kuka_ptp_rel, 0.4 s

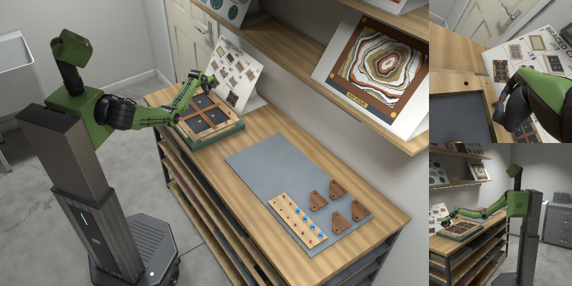R joints 46 3 58 -60 -15, 742 -206 70, 13 -20 -97, 98 17 10, 0, tips 20 37 106, 19 54 107, 7 45 63, -10 43 56. Torso joints 739. Base. Camera -741 -989 1294, 64 33 -70, 42 -91 -6

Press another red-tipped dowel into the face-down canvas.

PTP_REL {A1 0.36, A2 0.06, A3 1.28, A4 -1.72, A5 0.37}
GRIP(0.1)
SET_thumb({thumb_x -1.3, thumb_y -6.0, thumb_z 3.4})
SET_index({index_x -1.3, index_y 5.4, index_z 3.7})
